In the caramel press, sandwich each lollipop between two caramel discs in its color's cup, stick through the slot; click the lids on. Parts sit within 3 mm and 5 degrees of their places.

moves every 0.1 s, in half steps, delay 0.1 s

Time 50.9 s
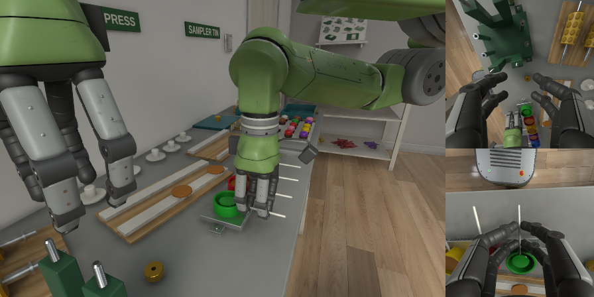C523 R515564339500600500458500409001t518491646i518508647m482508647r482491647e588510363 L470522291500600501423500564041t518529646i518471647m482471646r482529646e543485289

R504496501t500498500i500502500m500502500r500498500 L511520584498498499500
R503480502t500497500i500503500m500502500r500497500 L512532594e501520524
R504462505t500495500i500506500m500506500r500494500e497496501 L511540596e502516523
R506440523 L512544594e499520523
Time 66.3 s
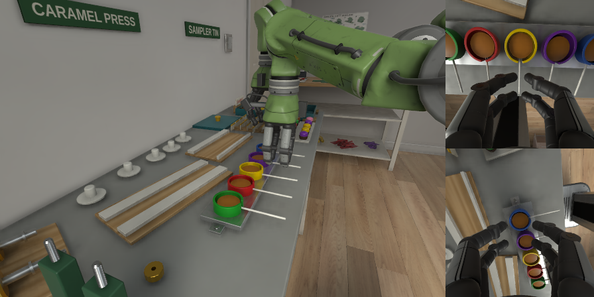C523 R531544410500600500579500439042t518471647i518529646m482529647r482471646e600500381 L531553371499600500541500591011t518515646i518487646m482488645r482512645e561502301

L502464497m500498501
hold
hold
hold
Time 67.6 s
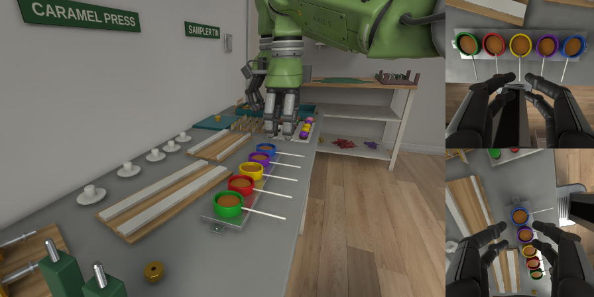C523 R531533410500600500579500439042t518471647i518529646m482529647r482471646e600491381 L531536371500600500541500591014t518515647i518485646m482485647r482515647e561490301

L501486498
hold
hold
hold
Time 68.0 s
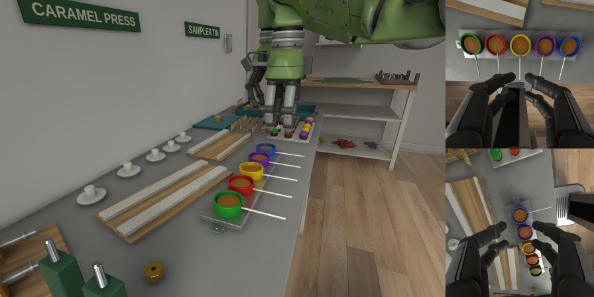C523 R531530410500600500579500439042t518471647i518529646m482529647r482471646e600487381 L531533371500600500541500591014t518515647i518485646m482485647r482515647e561486301

L503498499
B501499500
B507496503
B518492507
B530487512
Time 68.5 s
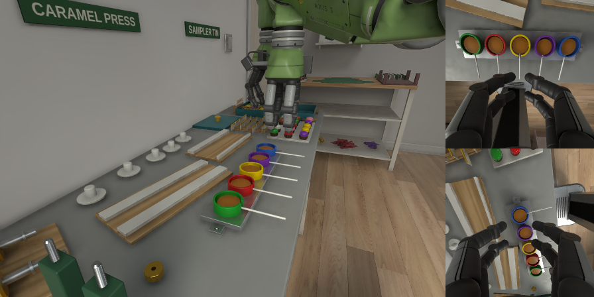C523 R531530411500600500579500439042t518471647i518529646m482529647r482471646e599487381 L531533371499600500541500591014t518515647i518485646m482485647r482515647e561486302

B541483516
B548480519
B552479521
B552478521
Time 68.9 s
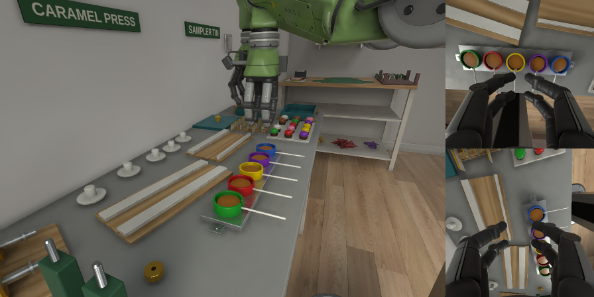C523 R517530421500600500582500442042t518471647i518529646m482529647r482471646e586487395 L519533381499600500537500593014t518515647i518485646m482485647r482515647e552486314

B548480519
B541483516
B532487513
B521491509
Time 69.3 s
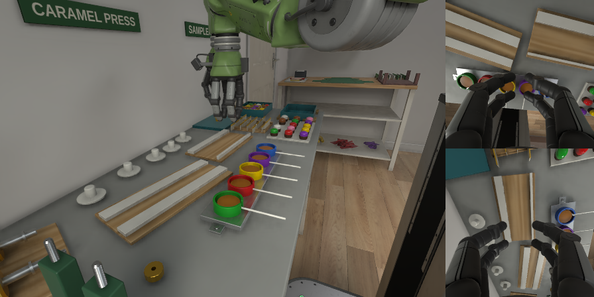C523 R496531435500600499585500447042t518471647i518529646m482529647r482471646e567487413 L500534396500600500532501595014t518515647i518485646m482485647r482515647e537486330

hold
hold
hold
hold
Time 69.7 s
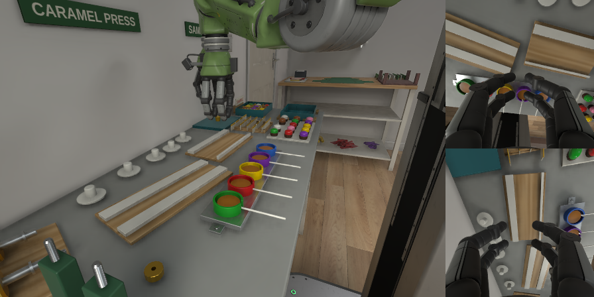C523 R492531437500600500586500448042t518471647i518529646m482529647r482471646e565487414 L497534397500600500530500595014t518515647i518485646m482485647r482515647e536486331

hold
hold
hold
hold
